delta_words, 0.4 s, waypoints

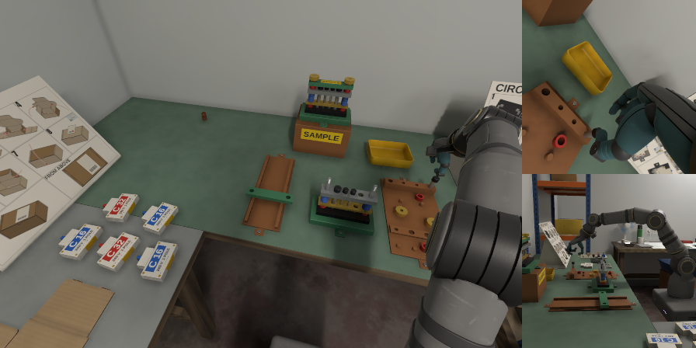R 456 439 486, 13 99 -4, 23 1 97, 17, tips 14 19 91, 14 60 91, 5 37 62. Base. Camera 1345, 0 69 73, 100 0 0

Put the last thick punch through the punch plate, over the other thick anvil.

R right 36 down 28 away 8 tipright 1 open 1t500500500i500500500m500500500 B500500500
